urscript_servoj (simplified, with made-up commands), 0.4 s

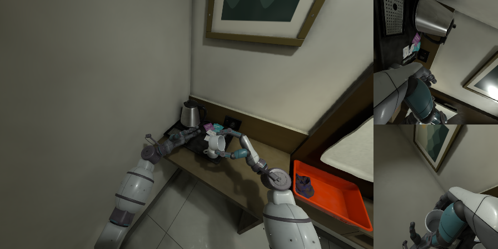R joints 10 15 8 123 97 -42 -4, 568 -136 1025, 24 96 -13, 88 -16 46, 64, tips 21 12 153, 30 94 155, 6 97 155. L joints 27 12 -12 98 117 -54 58, 642 -1 1019, -11 -69 72, -69 57 45, 90, tips 21 -3 153, 30 -114 155, 5 -113 154. Torso joints 497. Base. Head 2 42. Camera 188 3 1471, 74 3 -67, 4 -100 0
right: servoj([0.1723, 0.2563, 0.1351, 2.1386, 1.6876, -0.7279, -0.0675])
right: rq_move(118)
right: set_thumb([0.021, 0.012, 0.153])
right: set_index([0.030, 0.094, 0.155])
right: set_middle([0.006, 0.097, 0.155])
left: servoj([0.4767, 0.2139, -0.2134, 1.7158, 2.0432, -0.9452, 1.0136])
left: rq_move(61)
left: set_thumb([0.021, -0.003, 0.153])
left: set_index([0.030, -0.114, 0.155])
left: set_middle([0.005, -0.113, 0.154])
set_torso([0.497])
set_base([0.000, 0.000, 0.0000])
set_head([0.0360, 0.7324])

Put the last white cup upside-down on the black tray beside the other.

right: servoj([0.2385, 0.1835, 0.0413, 2.0647, 1.9213, -0.6266, -0.2914])
right: rq_move(150)
right: set_thumb([0.023, 0.028, 0.152])
right: set_index([0.029, 0.085, 0.153])
right: set_middle([0.006, 0.091, 0.154])
left: servoj([0.4764, 0.2150, -0.2135, 1.7183, 2.0424, -0.9444, 1.0149])
left: set_middle([0.005, -0.114, 0.154])
set_base([0.000, 0.000, 0.0001])
